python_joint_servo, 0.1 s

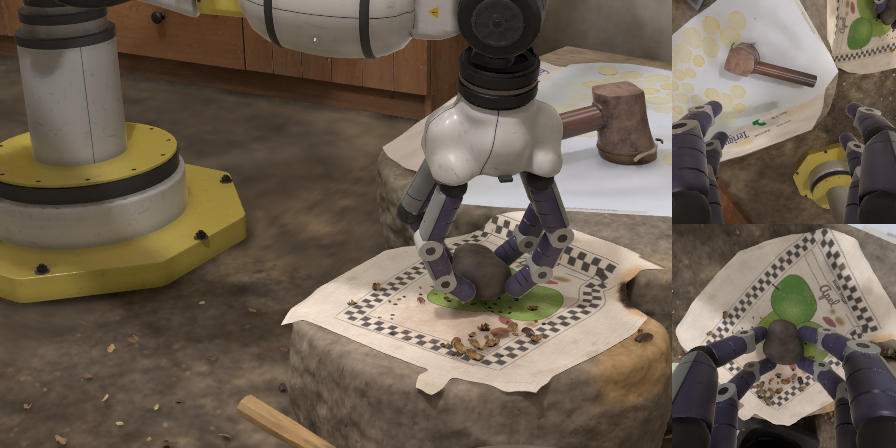R joints 98 1 -81 29 90 -90 -24, 971 -87 248, -17 15 -97, 62 78 1, 49, tips 30 -39 234, 29 35 234, -29 35 233, -29 -26 233. L joints 115 42 -85 103 -83 98 -36, 751 273 499, 0 0 -100, -15 -99 0, 202, tips 29 117 235, 29 -117 235, -29 -117 235, -29 117 235. Torso joints 103. Camera 1686 -1052 813, -65 66 -39, 72 69 -3
right.servo_j([1.703, 0.015, -1.421, 0.514, 1.565, -1.568, -0.411])
right.gripper.move(0.049)
right.move_thumb(0.030, -0.039, 0.234)
right.move_index(0.029, 0.035, 0.234)
right.move_middle(-0.029, 0.035, 0.233)
right.move_ring(-0.029, -0.026, 0.233)
left.servo_j([2.000, 0.727, -1.476, 1.797, -1.449, 1.718, -0.634])
left.gripper.move(0.202)
left.move_thumb(0.029, 0.117, 0.235)
left.move_index(0.029, -0.117, 0.235)
left.move_middle(-0.029, -0.117, 0.235)
left.move_ring(-0.029, 0.117, 0.235)
torso.move(0.103)

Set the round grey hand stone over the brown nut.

right.servo_j([1.698, 0.012, -1.415, 0.496, 1.575, -1.566, -0.357])
right.gripper.move(0.034)
right.move_thumb(0.030, -0.024, 0.230)
right.move_index(0.029, 0.014, 0.227)
right.move_middle(-0.029, 0.017, 0.228)
right.move_ring(-0.029, -0.010, 0.227)
left.servo_j([2.000, 0.728, -1.476, 1.797, -1.449, 1.717, -0.634])
